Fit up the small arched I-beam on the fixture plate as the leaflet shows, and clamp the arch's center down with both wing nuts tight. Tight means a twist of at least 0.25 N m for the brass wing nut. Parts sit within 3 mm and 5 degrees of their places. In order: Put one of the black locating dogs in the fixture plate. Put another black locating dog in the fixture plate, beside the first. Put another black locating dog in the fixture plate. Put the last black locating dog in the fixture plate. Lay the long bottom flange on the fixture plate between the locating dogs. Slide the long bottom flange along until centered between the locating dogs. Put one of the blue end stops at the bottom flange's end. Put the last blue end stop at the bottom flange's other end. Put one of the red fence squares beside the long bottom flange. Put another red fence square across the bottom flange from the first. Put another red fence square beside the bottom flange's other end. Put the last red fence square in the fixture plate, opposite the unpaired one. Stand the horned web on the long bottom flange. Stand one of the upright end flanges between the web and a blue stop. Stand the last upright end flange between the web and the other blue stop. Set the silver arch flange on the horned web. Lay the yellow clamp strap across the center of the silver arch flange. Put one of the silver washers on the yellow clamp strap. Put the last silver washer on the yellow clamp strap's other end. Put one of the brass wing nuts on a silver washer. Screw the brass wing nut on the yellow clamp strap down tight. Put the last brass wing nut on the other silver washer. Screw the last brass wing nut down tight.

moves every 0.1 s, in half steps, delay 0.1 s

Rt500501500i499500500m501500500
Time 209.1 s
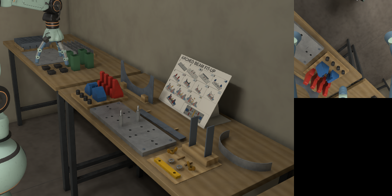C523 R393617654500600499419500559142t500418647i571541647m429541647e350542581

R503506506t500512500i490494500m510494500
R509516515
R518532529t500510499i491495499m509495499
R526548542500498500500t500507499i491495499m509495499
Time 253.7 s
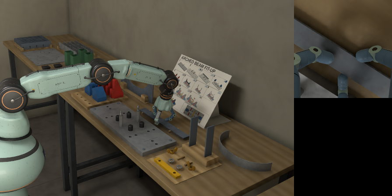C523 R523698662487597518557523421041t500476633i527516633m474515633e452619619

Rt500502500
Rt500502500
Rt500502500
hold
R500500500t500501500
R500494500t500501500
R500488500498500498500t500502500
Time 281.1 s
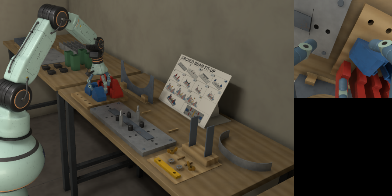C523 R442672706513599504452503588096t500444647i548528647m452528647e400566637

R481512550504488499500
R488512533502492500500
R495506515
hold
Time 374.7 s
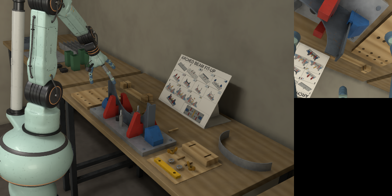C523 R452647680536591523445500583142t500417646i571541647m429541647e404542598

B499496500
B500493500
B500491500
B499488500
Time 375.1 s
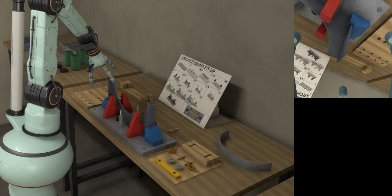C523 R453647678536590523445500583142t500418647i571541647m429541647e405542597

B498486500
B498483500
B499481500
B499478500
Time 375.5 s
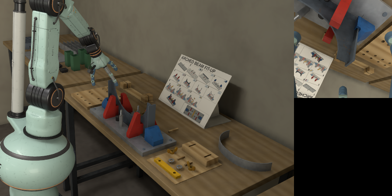C523 R456647672536590523445501583142t500418647i571541647m429541647e407542592

B498476500
B497474500
B497472500
B498470500
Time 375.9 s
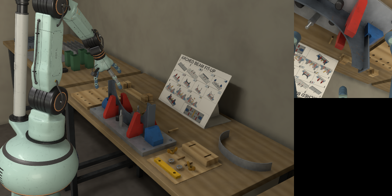C523 R461647663536591523445500583142t500418647i571541647m429541647e413542583

B498469500
B497467500
B497466500
B497464500
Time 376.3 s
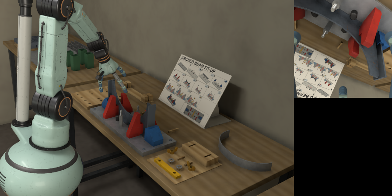C523 R469647651536591523445500583142t500418647i571541647m429541647e420542571

B497463500
B497462500
B497461500
B497461500
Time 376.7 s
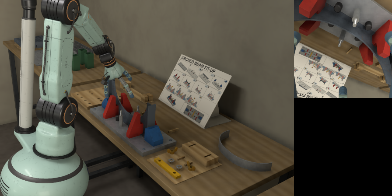C523 R477647637536591523445500583142t500418647i571541647m429541647e428542557

B497460500
B497460500
B496461500
B496461500
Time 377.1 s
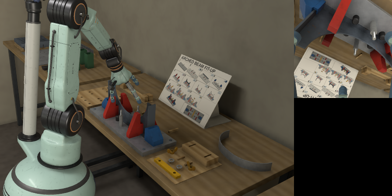C523 R486647622536591523445500583142t500418647i571541647m429541647e437542542

B497461500
B497461500
B497462500
B497463500
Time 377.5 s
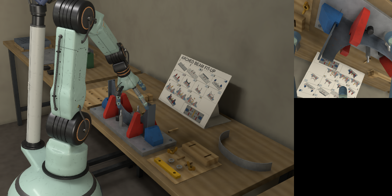C523 R494647607536591523445500583142t500418647i571541647m429541647e445542527

B497464500
B497465500
B497466500
B497468500
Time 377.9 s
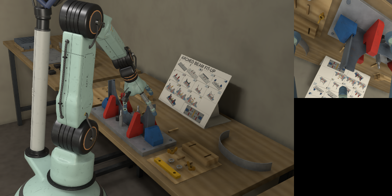C523 R502647593536591523445500583142t500418647i571541647m429541647e453542513

B498470500
B498472500
B498474500
B498476500
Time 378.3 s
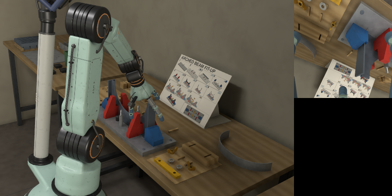C523 R509647582536591523445500583142t500418647i571541647m429541647e460542502

B498477500
B498480500
B498483500
B499486500
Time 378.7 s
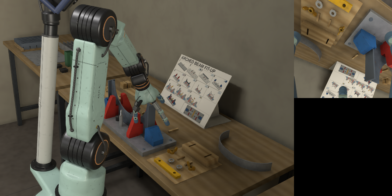C523 R514647574536591523445500583142t500418647i571541647m429541647e465542493

B499488500
B499490500
B500493500
B500495500
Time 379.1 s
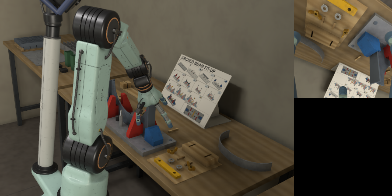C523 R516647570536591523445500583142t500418647i571541647m429541647e468542488

hold
hold
hold
hold
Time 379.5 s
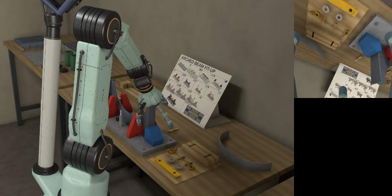C523 R516647569536591523445500583142t500418647i571541647m429541647e468542487

hold
R513504502500498500500t500506500i495497500m505497500
R528512507498494502500t500512500i490494500m511494500
R547520512498490502500t500512500i490494500m510494500
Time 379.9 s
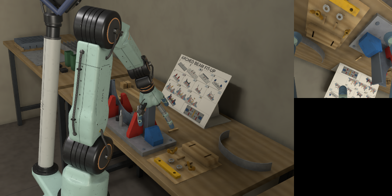C523 R518648569535591523444500583140t500422647i568539647m432539647e469542488

R564526515498486502500t500509500i491495500m510495500
R582534518496484503500t500506500i491494500m510495500
R597540519496482503500t500505500i490494500m510494500
R606544522496478503500t500505500i491495500m509494500
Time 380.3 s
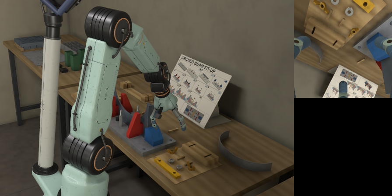C523 R533654573529592525435500576112t500434647i555532647m446532647e475544498

R606542522494476503500t500507500i490495500m510494500
R604540522492470503500t500508500i490495500m510494500
R602540522491464506500t500508500i490494500m510494499
R602542526487450506500t500508500i490494496m510494494
